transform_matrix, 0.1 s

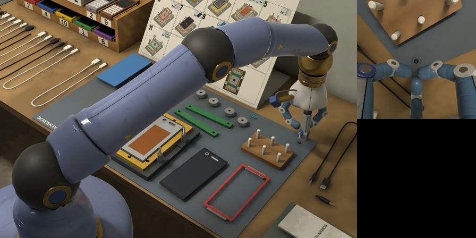R 652 -193 40, 0 -3 -100, 86 51 -1, 10, tips 0 -16 131, 10 6 130, -10 6 130. Base. Camera -268 -530 865, 60 47 -65, 63 -78 2
matrix: -0.513 0.858 -0.002 0.652 0.858 0.513 -0.025 -0.193 -0.021 -0.014 -1.000 0.040; gripper: 0.010; thumb: 0.000 -0.016 0.131; index: 0.010 0.006 0.130; middle: -0.010 0.006 0.130
base: 0.000 0.000 0.000

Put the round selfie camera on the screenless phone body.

matrix: -0.510 0.860 0.003 0.653 0.860 0.510 -0.012 -0.195 -0.012 -0.004 -1.000 0.033; gripper: 0.016; thumb: 0.000 -0.016 0.133; index: 0.014 0.008 0.133; middle: -0.014 0.008 0.133
